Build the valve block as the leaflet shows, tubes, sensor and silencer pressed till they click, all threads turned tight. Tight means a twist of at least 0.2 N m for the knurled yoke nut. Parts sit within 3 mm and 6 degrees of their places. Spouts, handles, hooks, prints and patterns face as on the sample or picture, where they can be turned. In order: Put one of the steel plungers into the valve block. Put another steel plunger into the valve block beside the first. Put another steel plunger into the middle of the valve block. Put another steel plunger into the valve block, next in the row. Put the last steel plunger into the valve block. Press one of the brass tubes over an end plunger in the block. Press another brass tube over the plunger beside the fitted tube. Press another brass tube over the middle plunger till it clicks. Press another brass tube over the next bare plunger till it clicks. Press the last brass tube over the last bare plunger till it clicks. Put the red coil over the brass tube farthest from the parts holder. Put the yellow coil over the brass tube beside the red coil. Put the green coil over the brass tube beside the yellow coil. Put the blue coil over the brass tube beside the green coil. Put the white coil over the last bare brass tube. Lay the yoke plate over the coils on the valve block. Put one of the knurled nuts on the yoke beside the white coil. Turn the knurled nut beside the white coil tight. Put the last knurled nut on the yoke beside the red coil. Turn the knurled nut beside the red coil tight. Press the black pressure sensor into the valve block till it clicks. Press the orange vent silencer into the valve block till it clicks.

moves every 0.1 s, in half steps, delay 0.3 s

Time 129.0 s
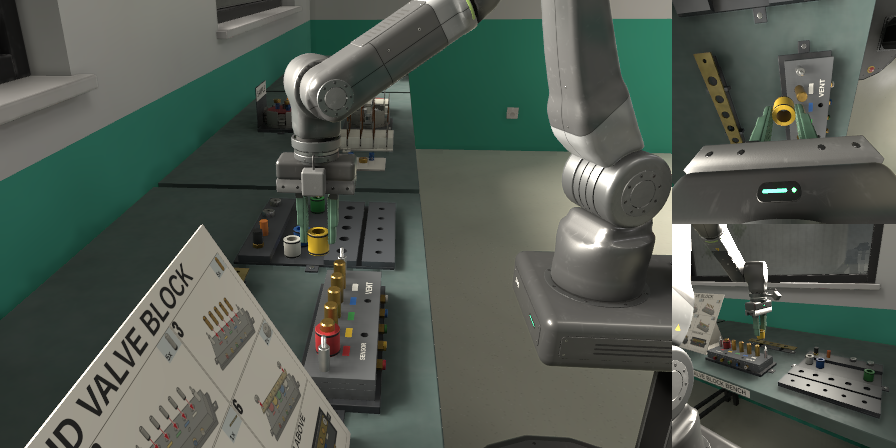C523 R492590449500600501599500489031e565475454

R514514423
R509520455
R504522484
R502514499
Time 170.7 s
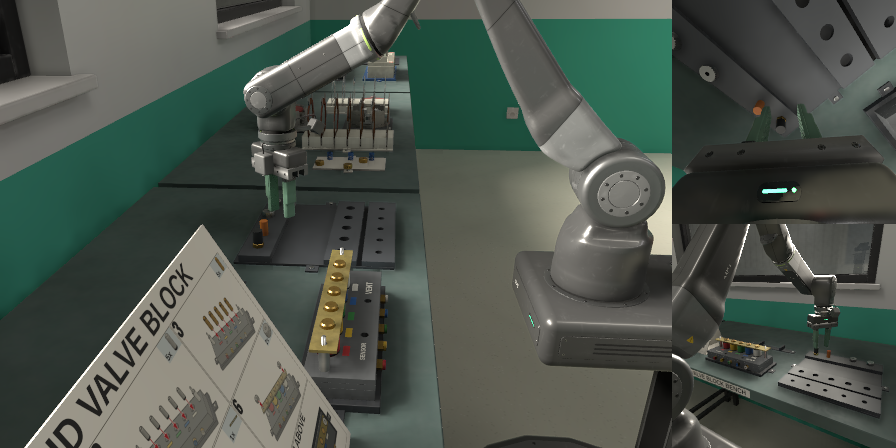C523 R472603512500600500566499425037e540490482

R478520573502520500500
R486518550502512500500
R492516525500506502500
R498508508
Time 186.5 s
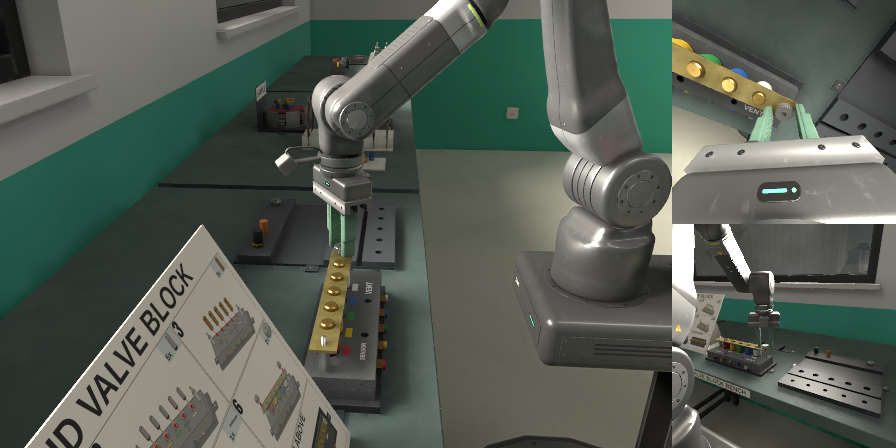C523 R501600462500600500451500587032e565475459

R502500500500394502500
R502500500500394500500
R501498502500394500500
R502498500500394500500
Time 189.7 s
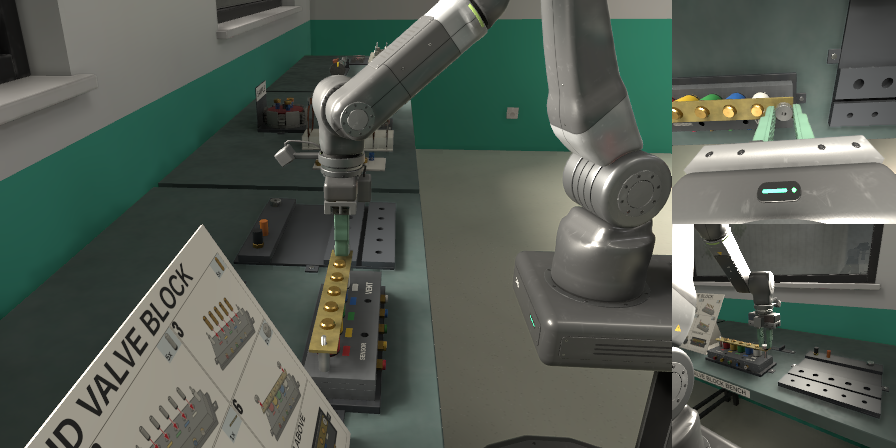C523 R501600462500600500506500600025e565475459

R501500502500546502500
R501500502500592502500
R501500502500606500500
R502500500498606500500
R501500502498606500500
R501500502500608500500
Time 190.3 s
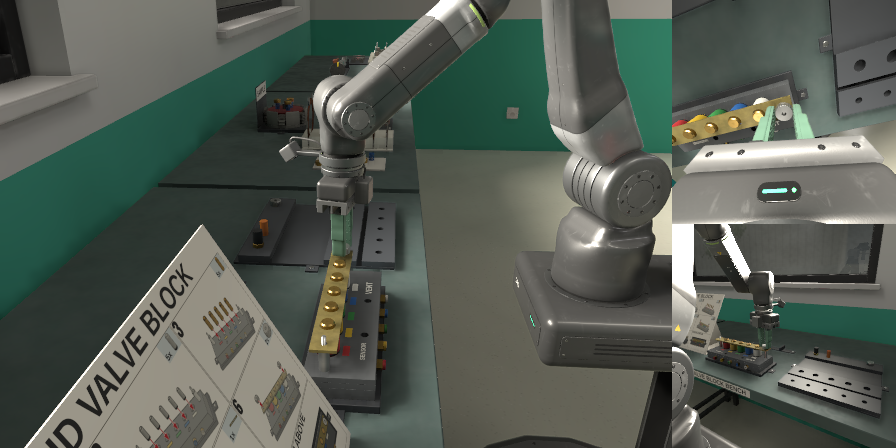C523 R501600462500600500539500592025e565475459

R501500502500608500500
R501500502500606500500
R501500502500606500500
R501500502500606500500
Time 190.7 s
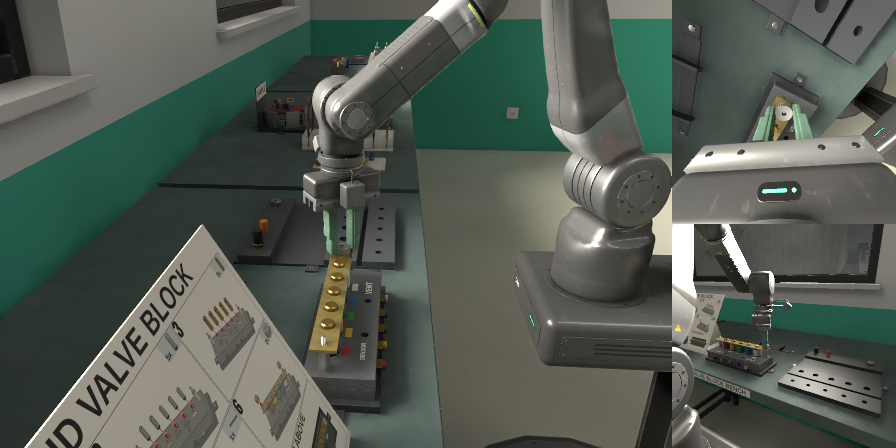C523 R501600462500600500594500535025e565475459

R501500502500606500500
R501500502500608500500
R501500502500608500500
R501500502500606500500
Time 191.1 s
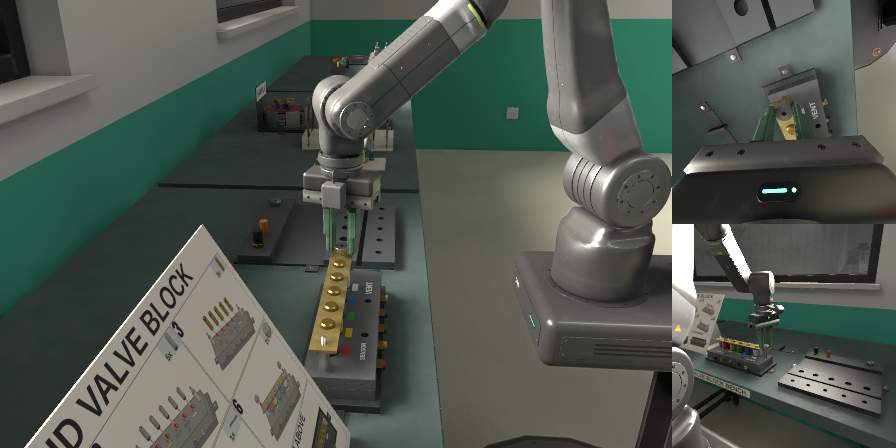C523 R501600462500600500589500455025e565475459

R501500502500606500500
R502500500500606500500
R502500500500606500500
R502500500500608500500
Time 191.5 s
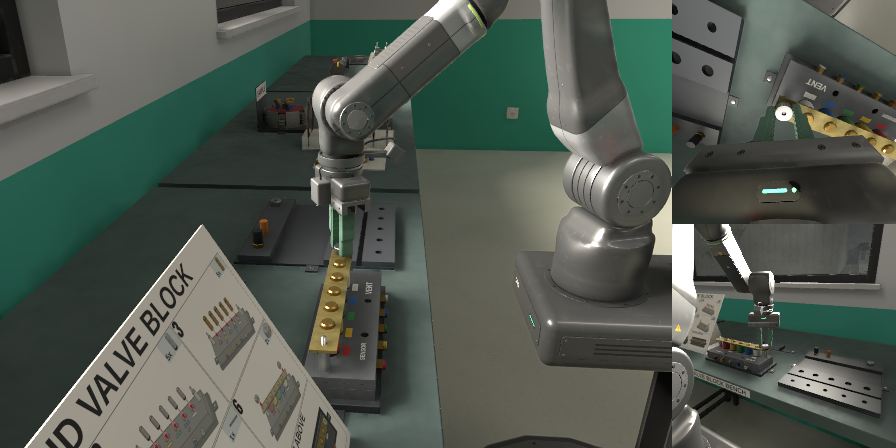C523 R501600462500600500528500404025e565475459

R502500500500608502500
R502500500500606502500
R502500500498606500500
R502500500498606500500
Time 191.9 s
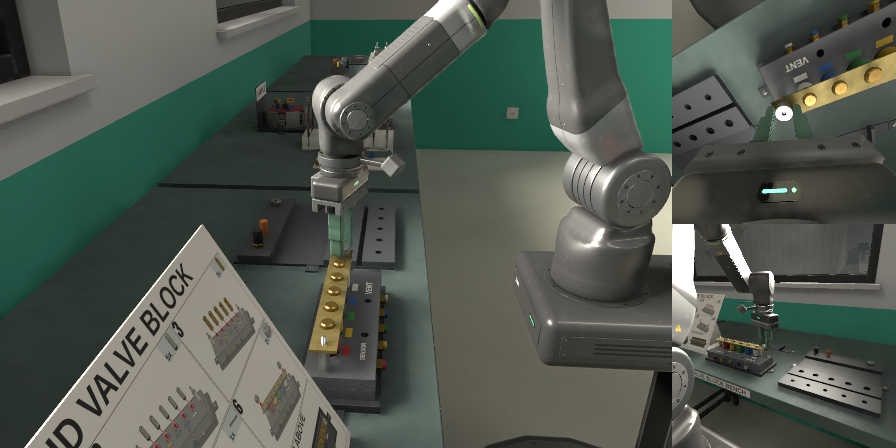C523 R501600462500600500449500414025e565475459

R502500500500606502500
R502500500500608502500
R502500500500608500500
R502500500500606500500
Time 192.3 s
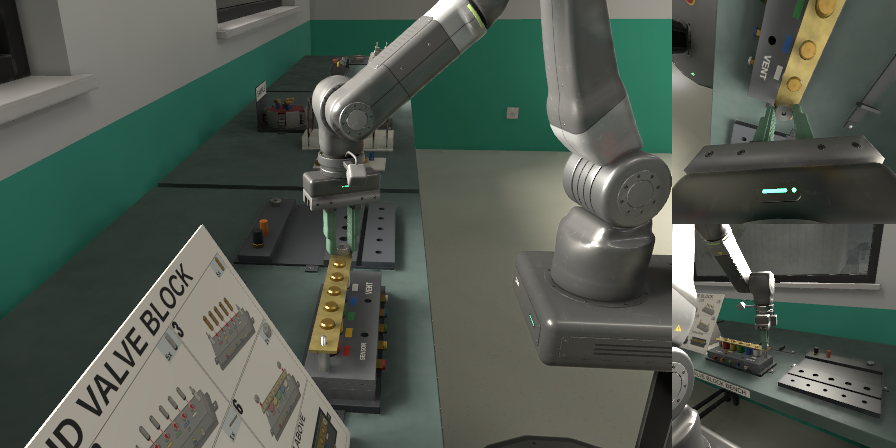C523 R501600462500600500405500468025e565475459

R502500500500606502500
R502500500500600502510
R502500500500564500507
R500500500500526500500
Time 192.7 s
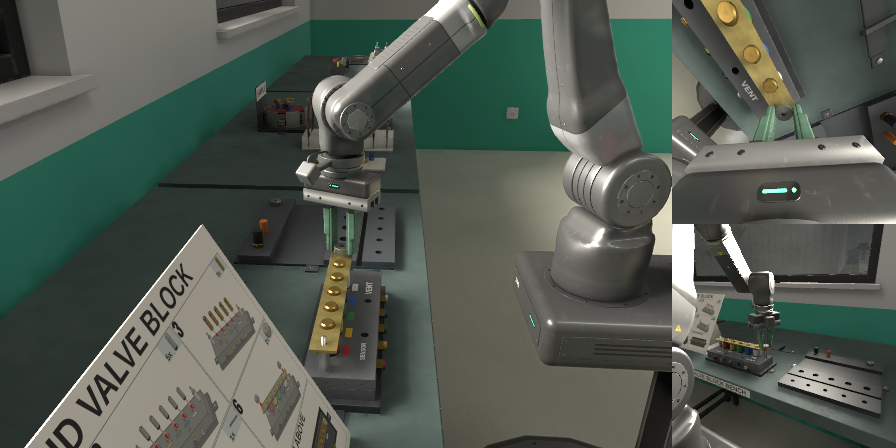C523 R501600462500600500417500556025e565475459

hold
R502498500
R502498500500500500500
hold
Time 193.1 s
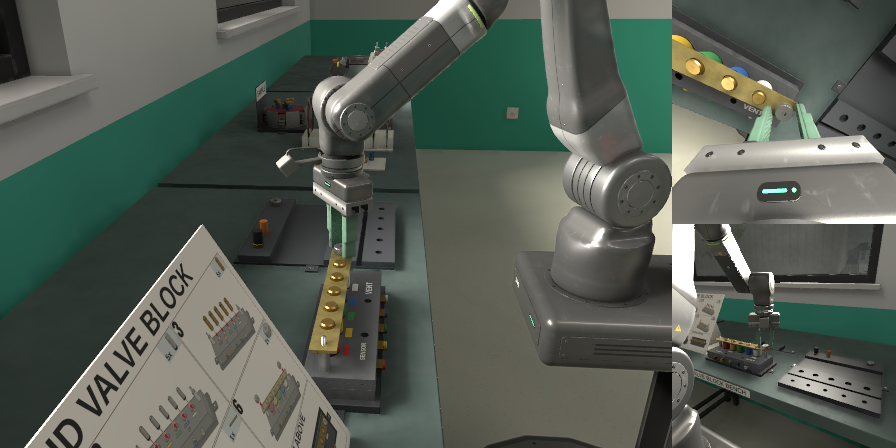C523 R501600462500600500455500589035e565475459

hold
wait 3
R502500500500456500500
R502500500500410500500
R502498500500394500500
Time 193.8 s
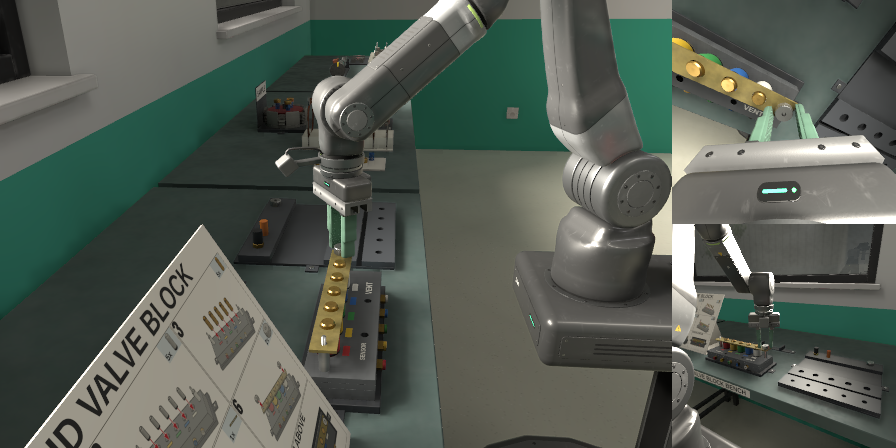C523 R501600462500600500455500589032e565475459

R502498500500394502500
R502498500500394502500
R501498502500394500500
R502500500500392500500
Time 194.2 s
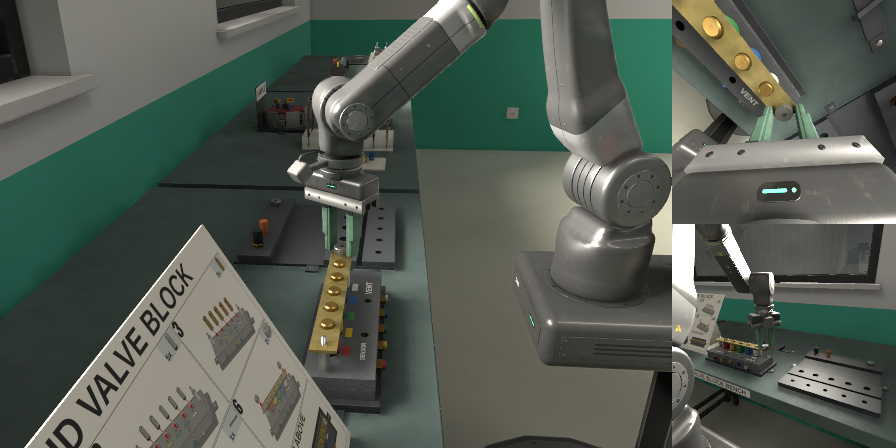C523 R501600462500600500415500553032e565475459

R502500500500392500500
R502498500502394500500
R502498500502394500500
R502498500500394500500
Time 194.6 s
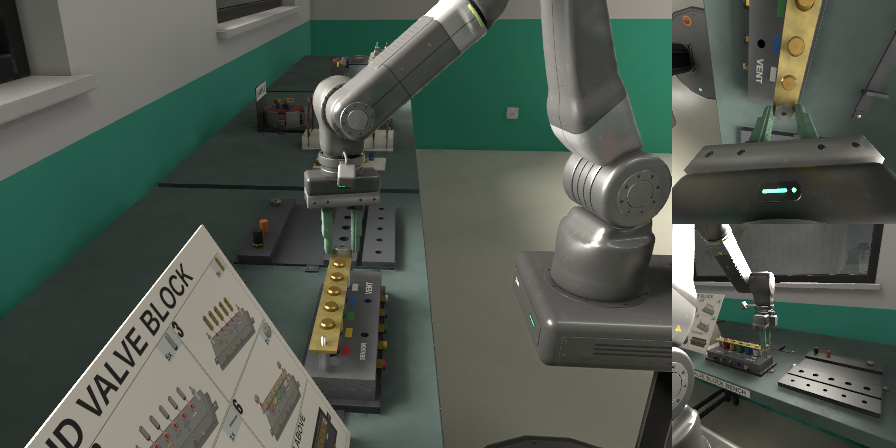C523 R501600462500600500401500485032e565475459

R502500500500394500500
R502500500500394500500
R502498500502394500500
R500498500502394500500
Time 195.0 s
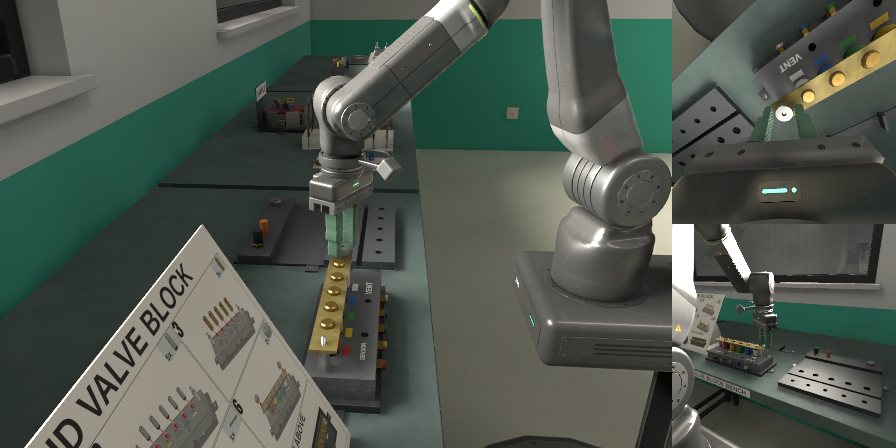C523 R501600462500600500452500412032e565475459

R502500500500392500500
R502500500500392500500
R502498500500394500500
R502498500500394500500
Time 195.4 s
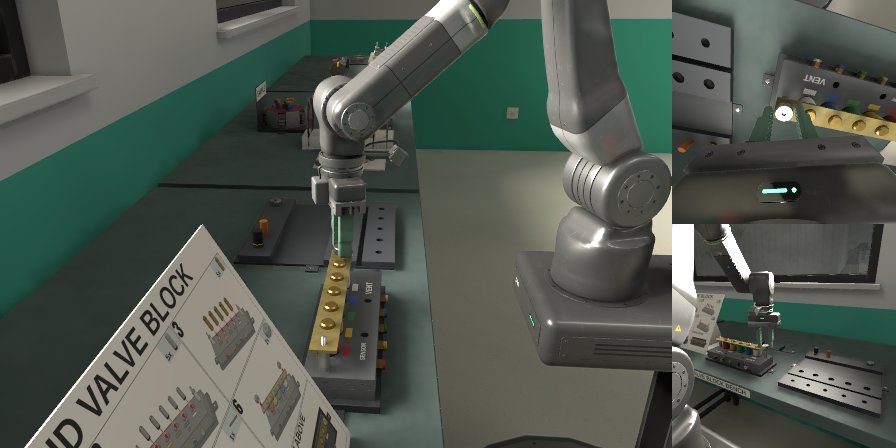C523 R501600462500600500531500405032e565475459

R501498502502394500500
R502498500502394500500
R502500500500394500500
R500500500500394500500
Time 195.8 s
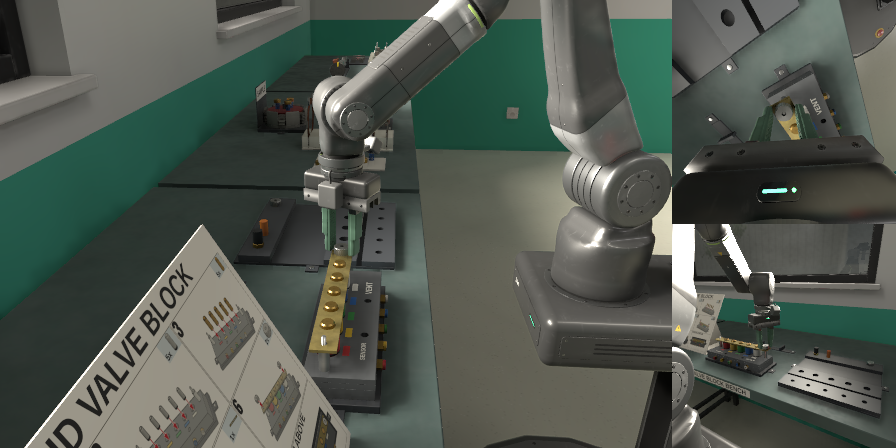C523 R501600462500600500591500458032e565475459

R500498500500392500500
R502498500500392500500
R502500500500394500500
R502500500500394500500
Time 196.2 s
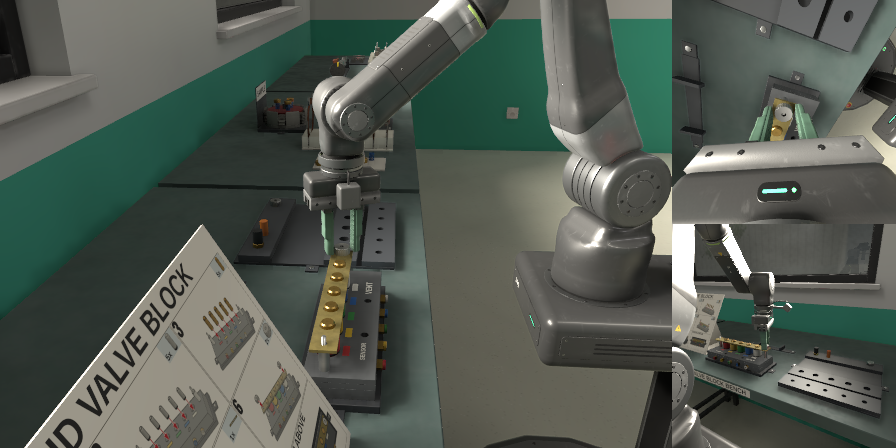C523 R501600462500600500593500538032e565475459

R502498500500400502468
R502498500500436502500
R502498500500474500500
hold
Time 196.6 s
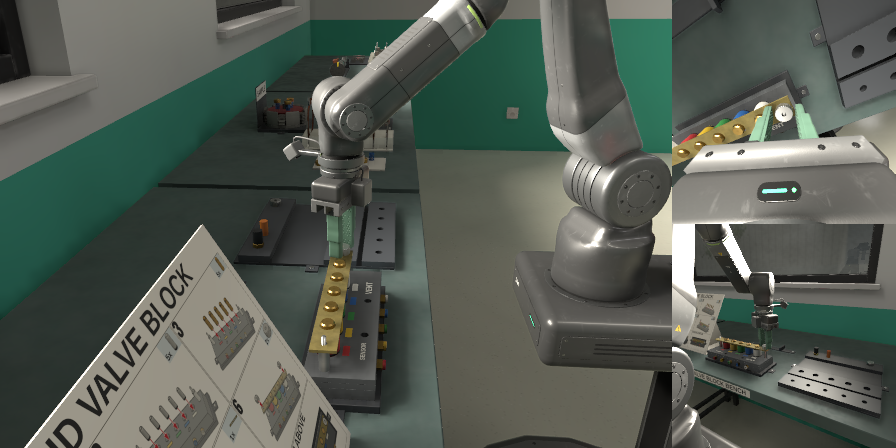C523 R501600462500600500535500594032e565475459

hold
R502500500500500500500
hold
hold
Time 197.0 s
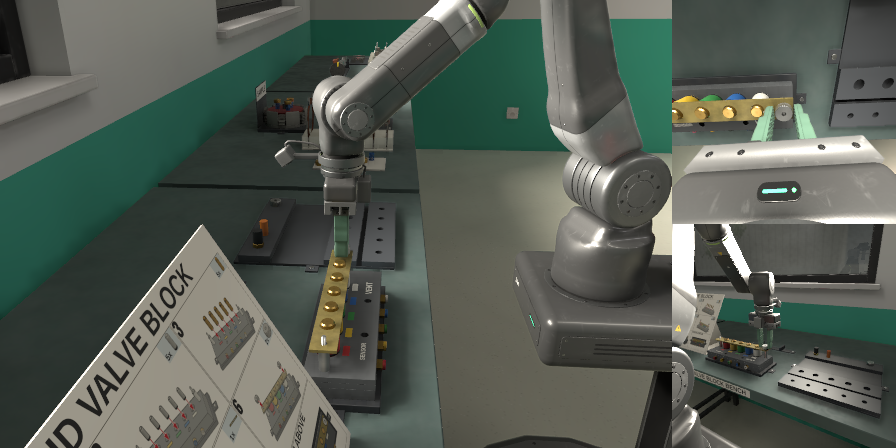C523 R501600462500600500506500600025e565475459

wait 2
R502500500500546500500
R502500500500590500500
R502500500500604500500
R502500500500606500500
R502500500500608500500
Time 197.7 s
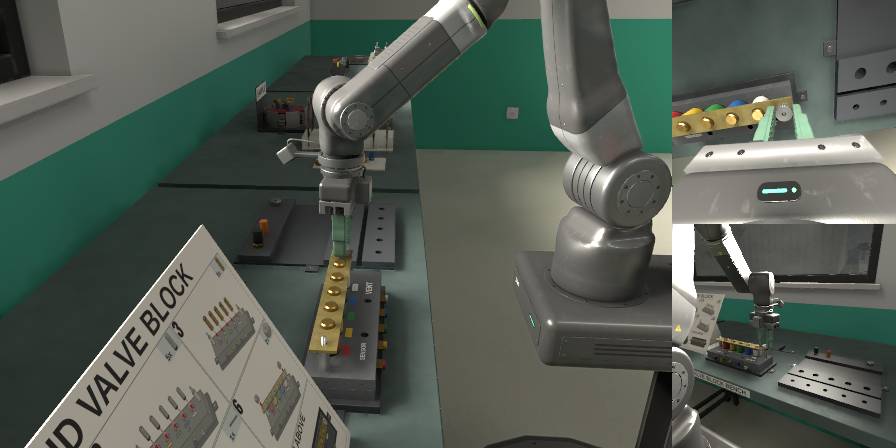C523 R501600462500600500520500598024e565475459

R502500500500608500500
R502500500500606500500
R502500500500606500500
R502500500500606502500
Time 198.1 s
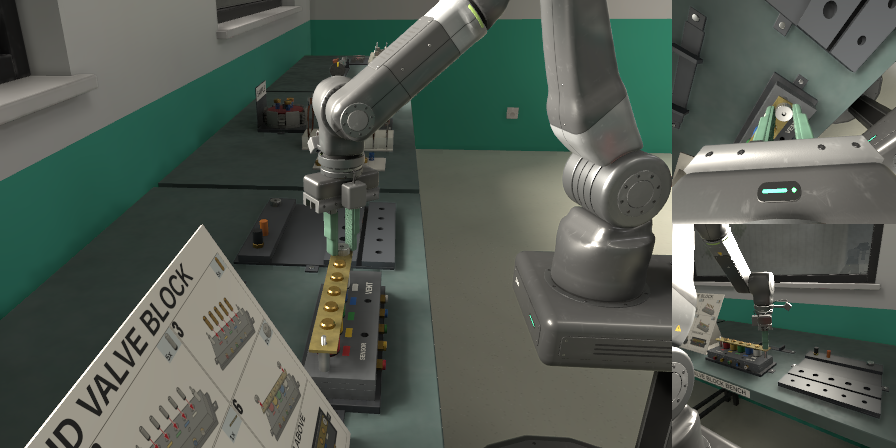C523 R501600462500600500590500544024e565475459

R502500500500606502500
R502500500498606500500
R502500500498608500500
R502500500500608500500
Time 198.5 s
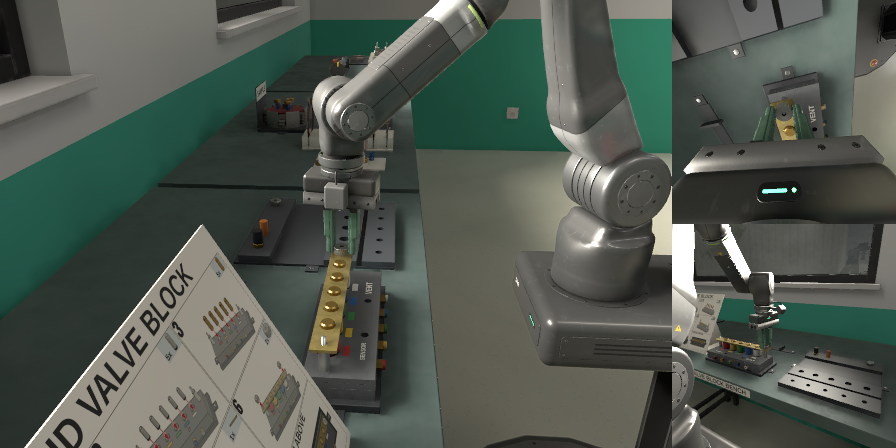C523 R501600462500600500594500465024e565475459

R502500500500606500500
R502500500500606500500
R502500500500606500500
R502500500500606502500
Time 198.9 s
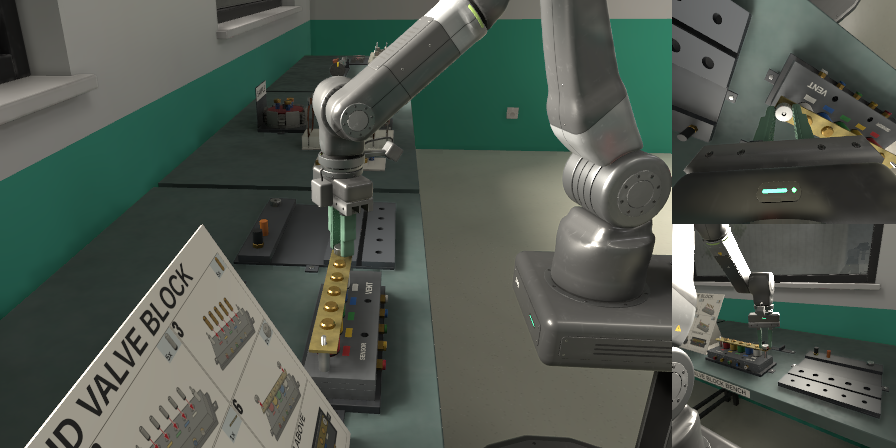C523 R501600462500600500538500407024e565475459

R502500500500608502500
R501500502498608500500
R501500502498606500500
R501500502500606500500
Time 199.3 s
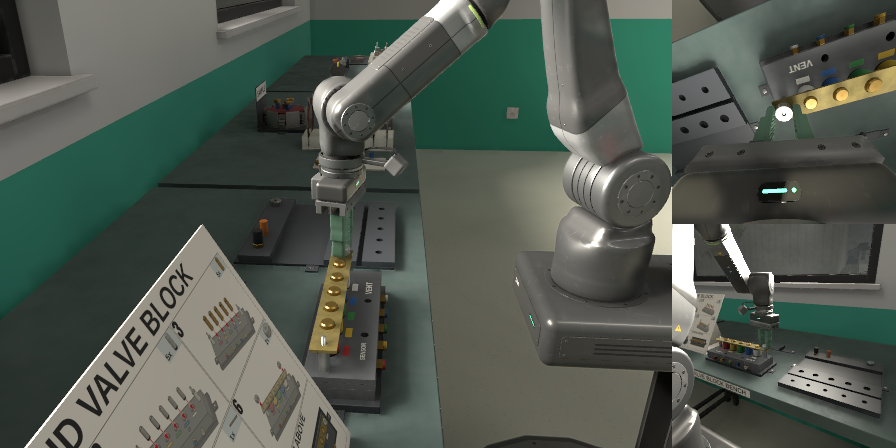C523 R501600462500600500459500409024e565475459

R501500502500606500500
R501500502500608502500
R501500502500608500500
R501500502500606500500
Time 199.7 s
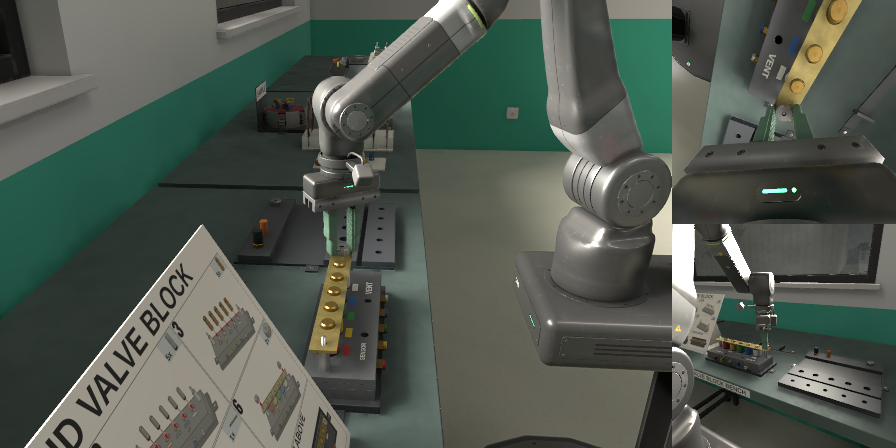C523 R501600462500600500405500468024e565475459

R501500502500606500500
R501500502500606500500
R501500502500600500510
R502500500500566500508
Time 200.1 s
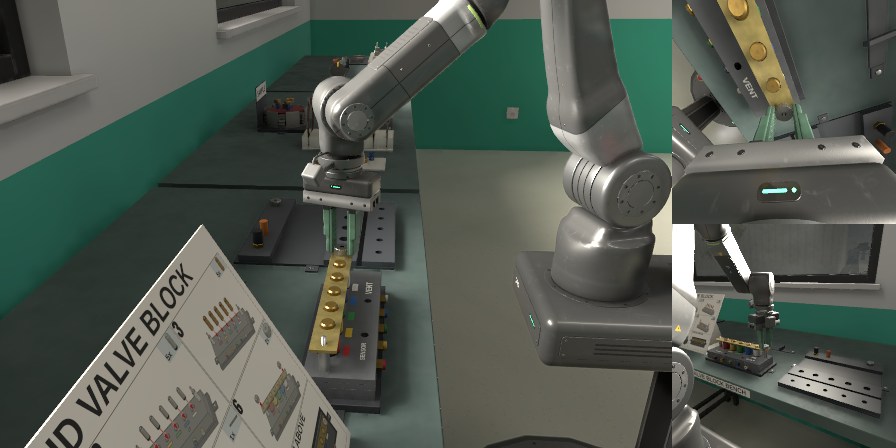C523 R501600462500600500412500547024e565475459

R502500500500526500500
R501500502500506500500
hold
R502498500
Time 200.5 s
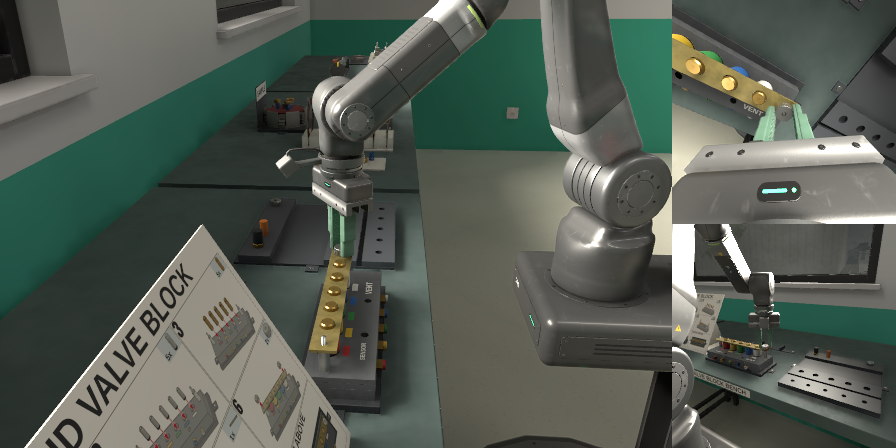C523 R501600462500600500454500589024e565475459

hold
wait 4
R502500500500456502500
R502500500500410502500
R502498500500394500500
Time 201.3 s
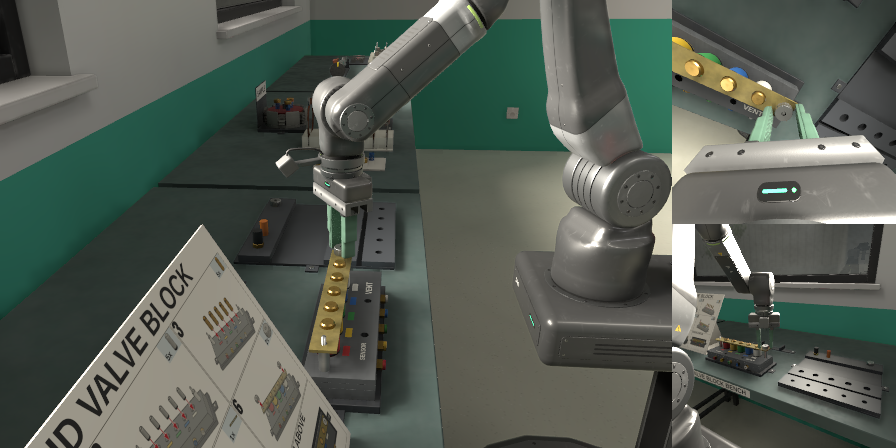C523 R501600462500600500455500589032e565475459

R502498500500394500500
R502498500500394500500
R502498500502394500500
R500500500502394500500
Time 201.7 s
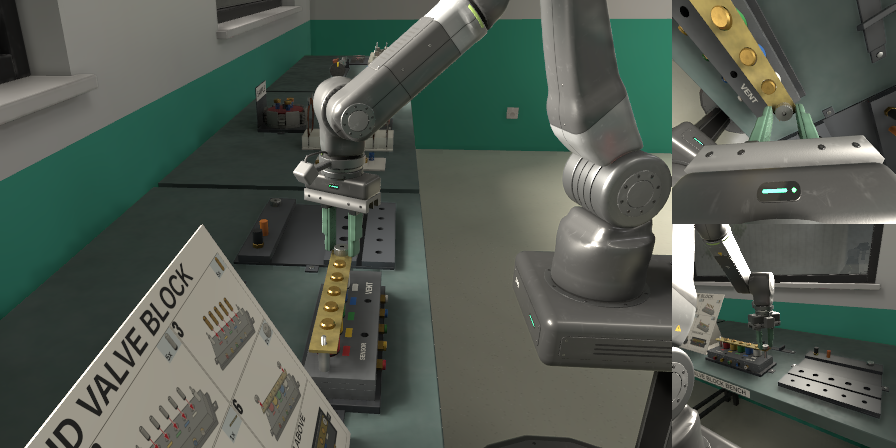C523 R501600462500600500410500544032e565475459

R502500500500392500500
R502498500500392500500
R502498500500394500500
R502500500500394500500
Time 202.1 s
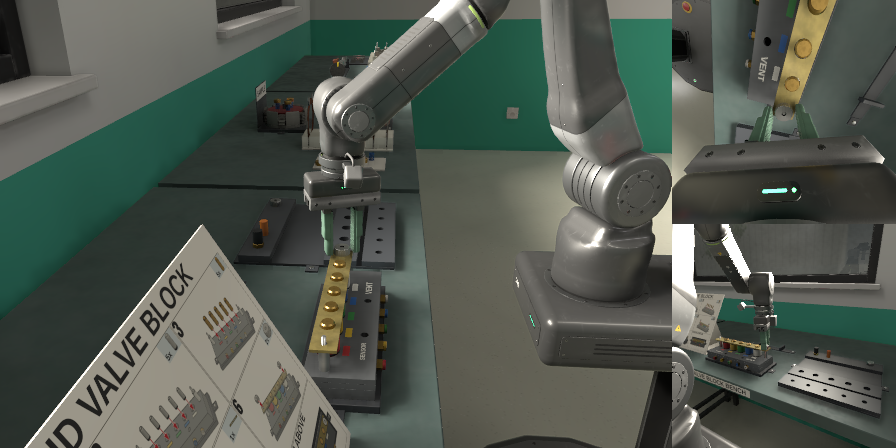C523 R501600462500600500406500465032e565475459

R502500500500394500500
R502498500502394500500
R502498500502394500500
R502498500500394500500
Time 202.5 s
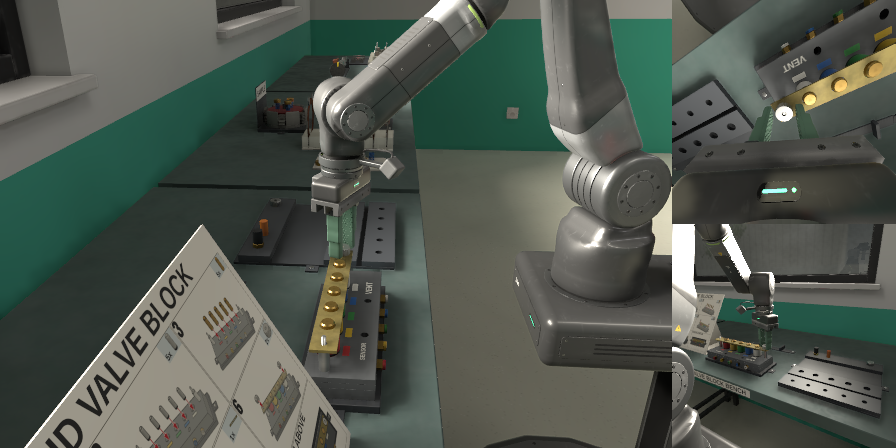C523 R501600462500600500453500412032e565475459

R500500500500394500500
R500500500500392500500
R502498500500392500500
R501498502502394500500
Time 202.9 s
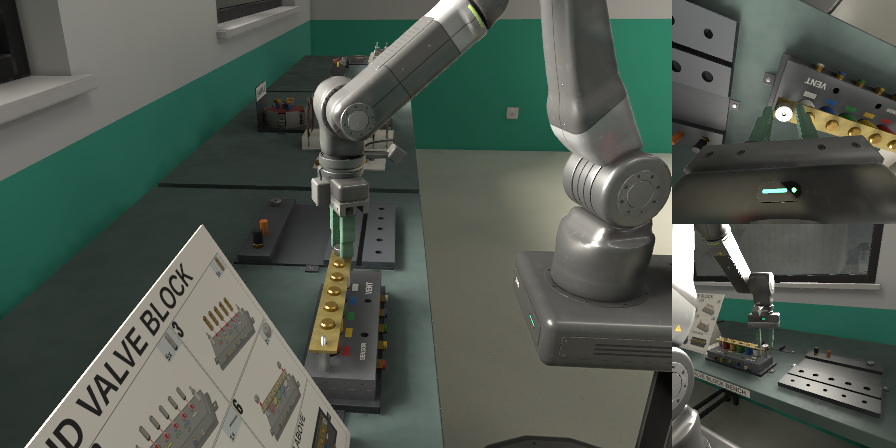C523 R501600462500600500541500409032e565475459

R501498502502394500500
R502500500500394500500
R502500500500394500500
R502498500500394500500
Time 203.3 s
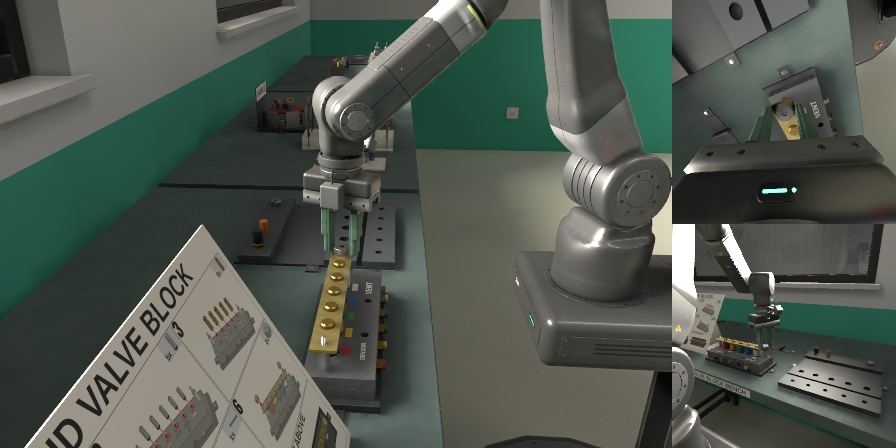C523 R501600462500600500595500468032e565475459

R502498500500394500500
R502498500500394502500
R502500500500392502500
R502500500500392500500
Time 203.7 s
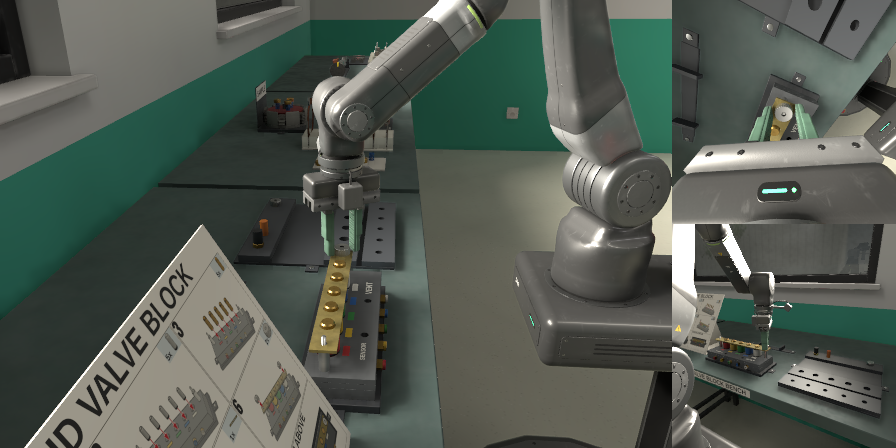C523 R501600462500600500588500547032e565475459

R502498500500400500468
R500498500500436500500
R502498500500474500500
hold
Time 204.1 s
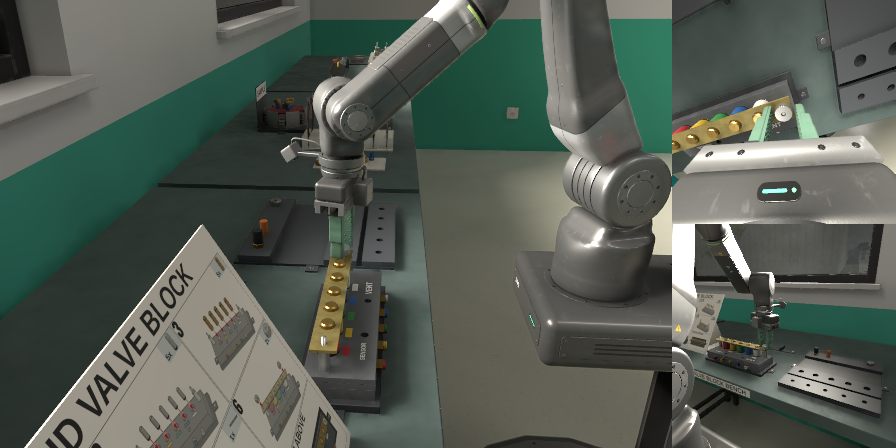C523 R501600462500600500526500597032e565475459

hold
hold
R502500500500546500500
R502500500500590500500
R502500500500604500500
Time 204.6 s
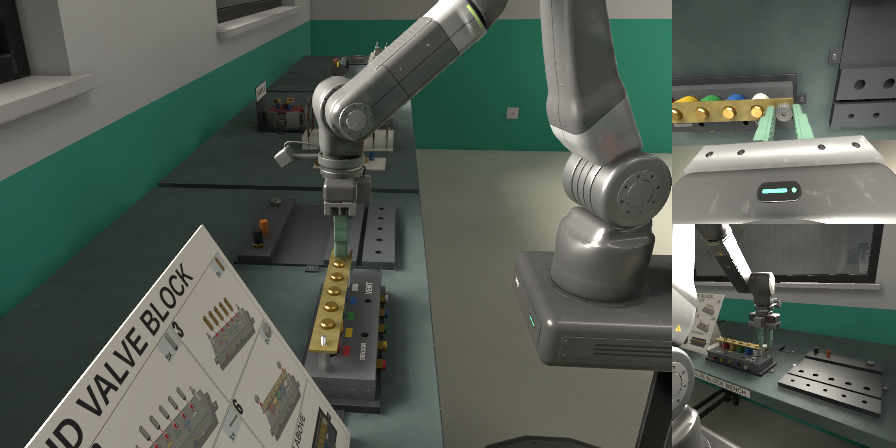C523 R501600462500600500506500600024e565475459

R502500500500606500500
R502500500500608500500
R502500500500608500500
R502500500500606500500
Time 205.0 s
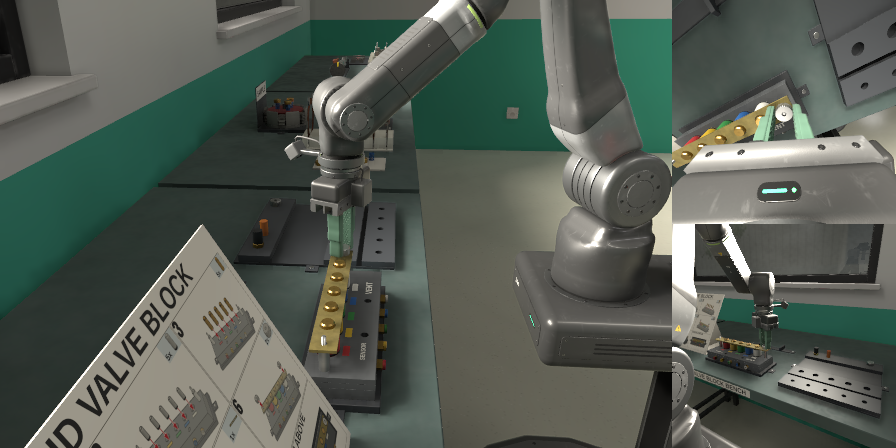C523 R501600462500600500557500582024e565475459

R502500500500606500500
R502500500500606500500
R502500500500606500500
R502500500498606500500
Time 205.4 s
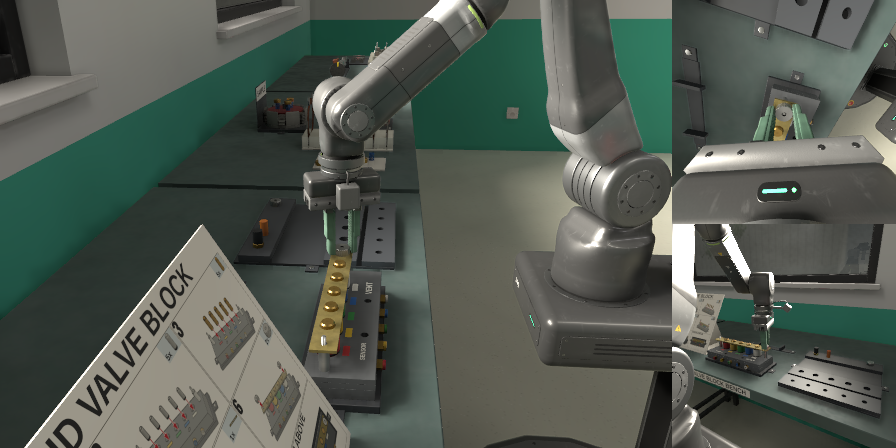C523 R501600462500600500599500515024e565475459

R502500500498608501500
R500500500500608500500
R500500500500606500500
R500500500500606500500
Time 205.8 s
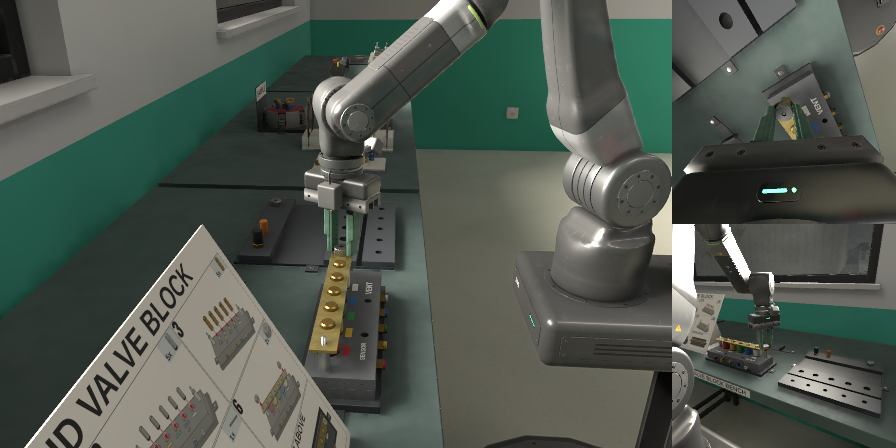C523 R501600462500600500579500438024e565475459

R500500500500606502500
R500500500500606502500
R500500502498608500500
R500500502498608500500
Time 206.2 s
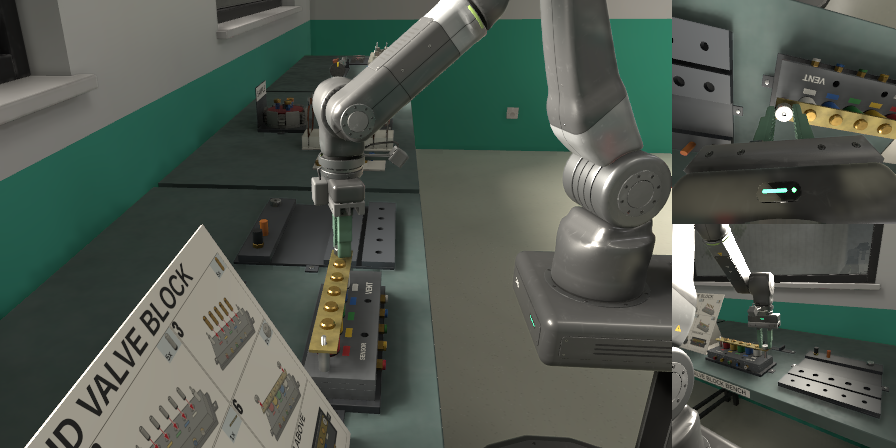C523 R501600462500600500508500400024e565475459

R501500502500606502500
R501500502500606502500
R501500502500608500500
R501500502500608500500
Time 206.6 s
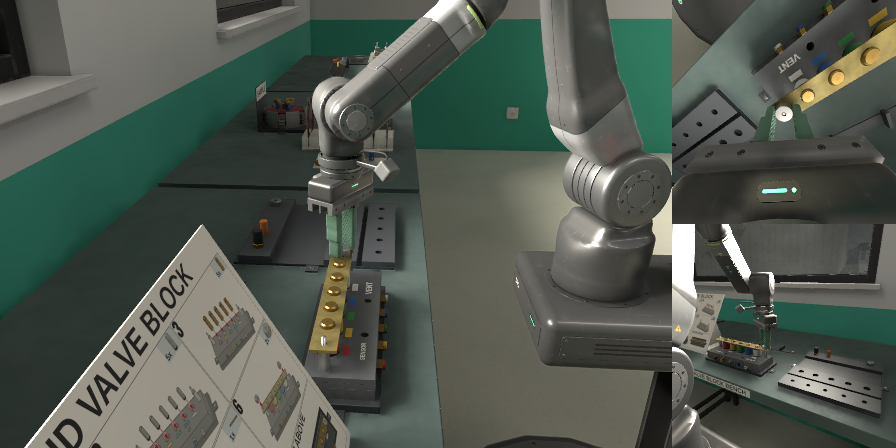C523 R501600462501600500433500426024e565475459

R501500502500606502500
R501500502500606500500
R501500502500606500500
R501500502500606500500
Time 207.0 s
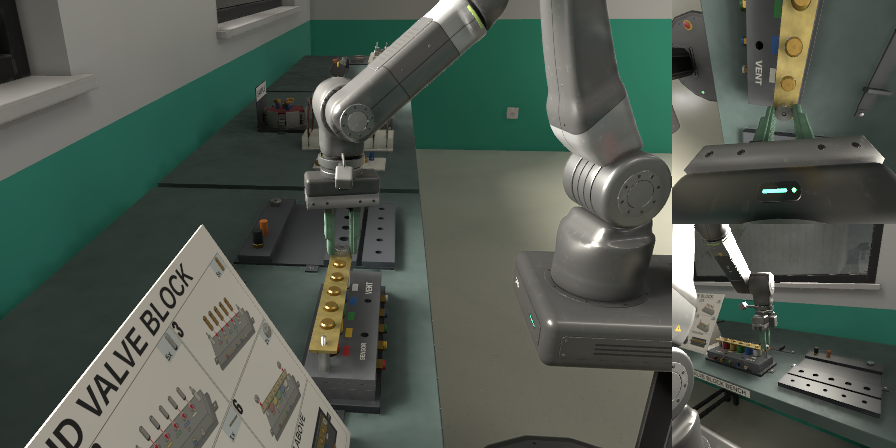C523 R501600462500600500400500499024e565475459

R501500502500600500510
R501500502500566500508
R501500502500528500500
hold
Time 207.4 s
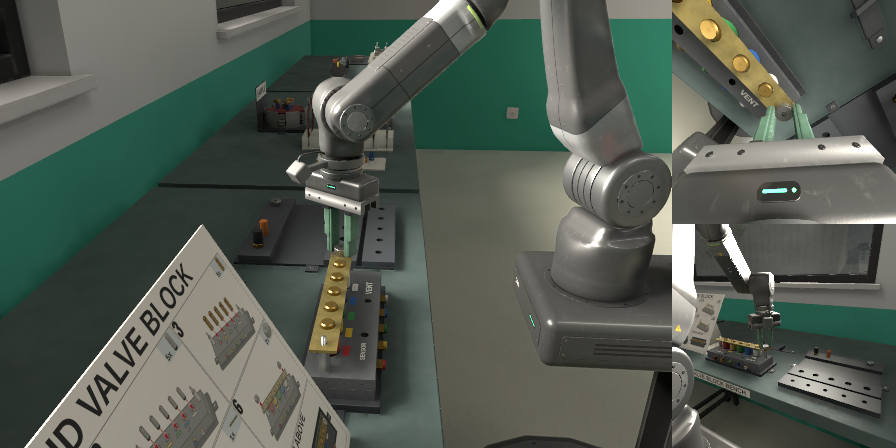C523 R501600462500600500430500572024e565475459

hold
R502498500
hold
hold
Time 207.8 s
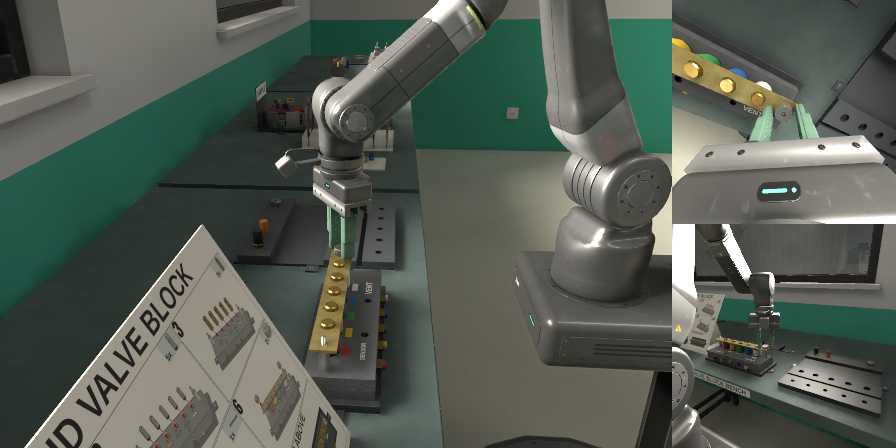C523 R501601462500600500456500590032e564475459

R502486500500500502506
R502472500500498502500
R501460504500488500500
R500456510500478498500
R492468525500470500500
R486484540500466500500
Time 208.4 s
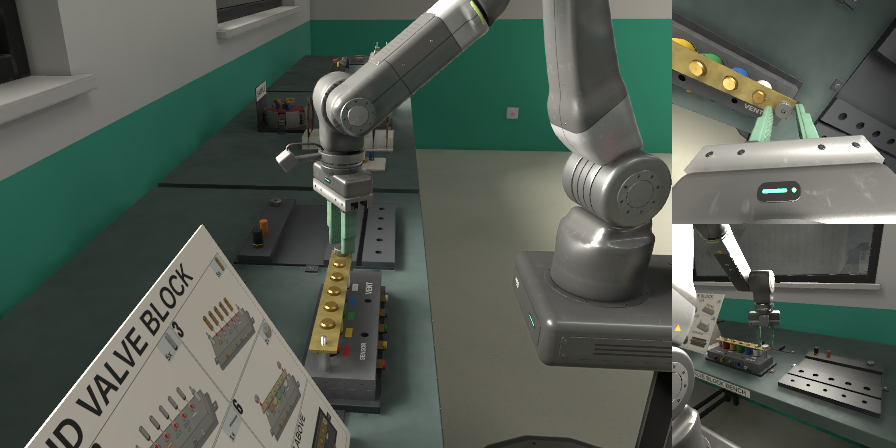C523 R501598462499600500455500589032e567474459

R485498546500464500500
R484502548500464500500
R484504548500464500500
R485508546502464500500
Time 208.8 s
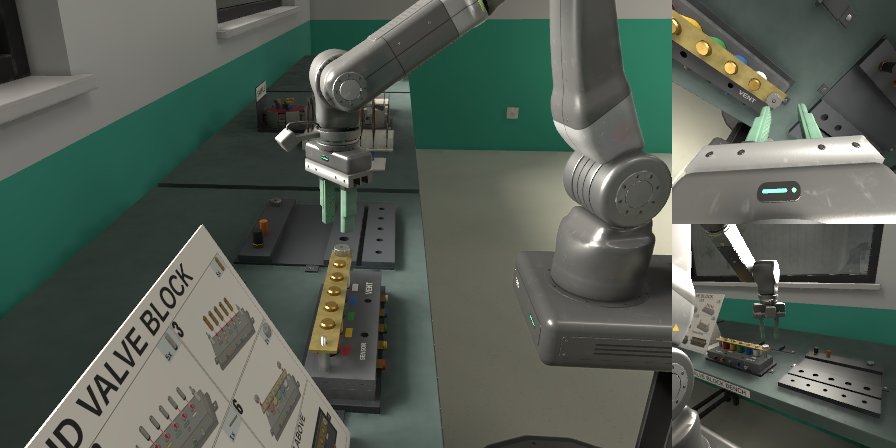C523 R499591467500600500437500578038e570473462

R485508546502464500500
R485508546500464500500
R485508546500464500500
R483508545500464500500
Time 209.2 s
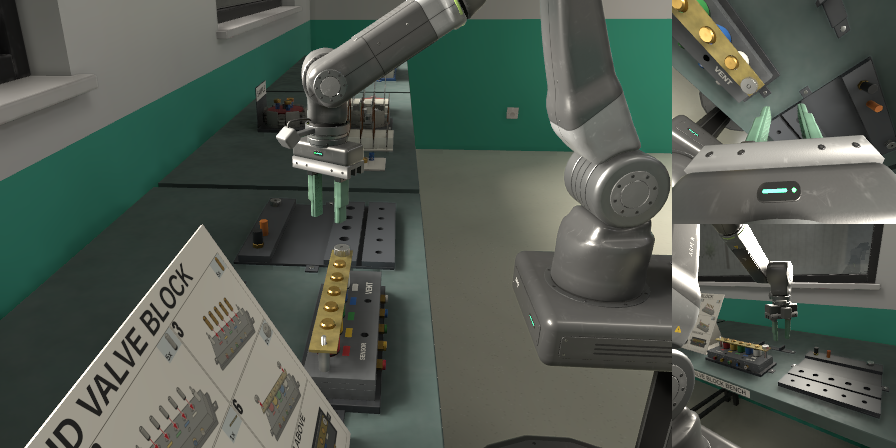C523 R495592478500600500418500557038e565474465

R485508544500464500500
R485508546501464502500
R485508546501464502500
R485508544500464500500
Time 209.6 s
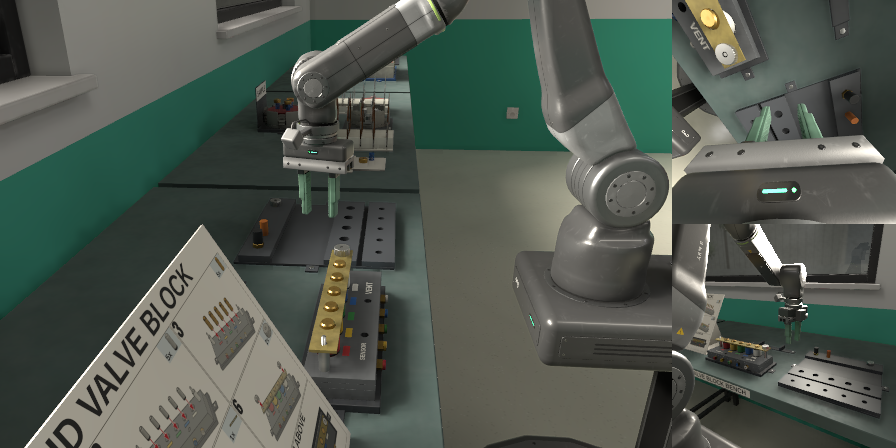C523 R491594488500600500405500532038e560477469

R485510544500464500500
R483508545502464500500
R485508546502462500500
R485508546500464500500
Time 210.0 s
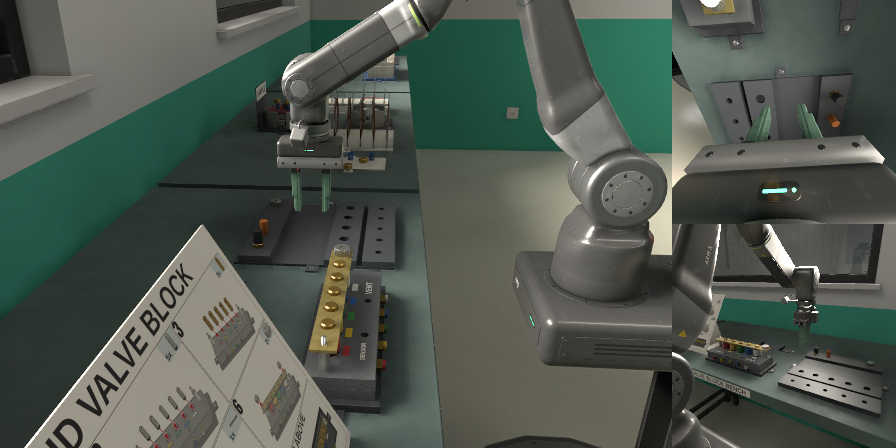C523 R487596498500600500400500504038e555479474

R485508544500464500500
R485508544500464500500
R485508544502464500500
R485508546502464500500
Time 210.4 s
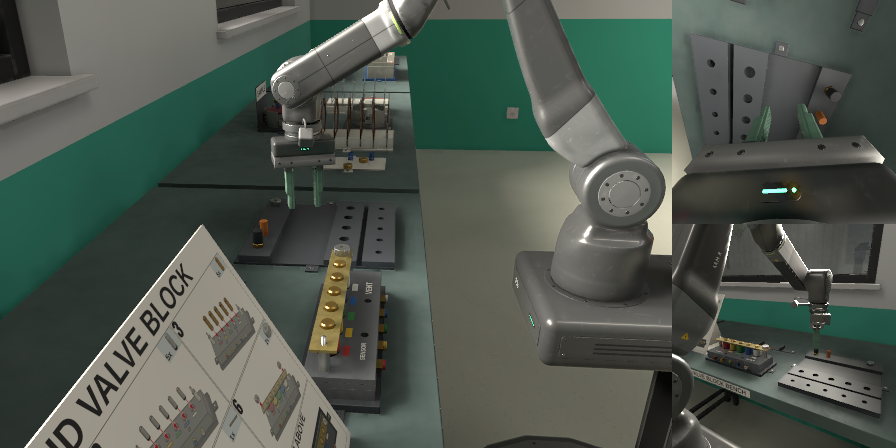C523 R483599508500600500403500476038e550483479

R485508546500464500500
R485508546500464500500
R485508544500464500500
R483506543501464502500
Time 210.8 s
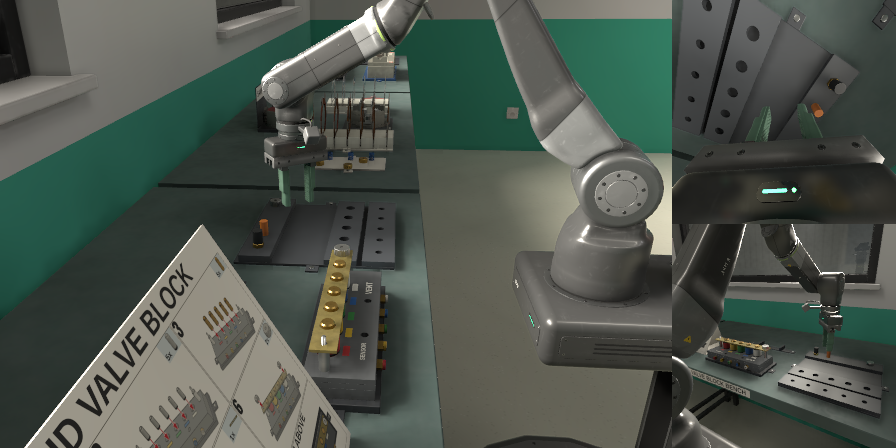C523 R480601518500600500413500450038e546487484

R485508544502464500500
R485508544500464500500
R483508543500464500500
R485508546502464500500
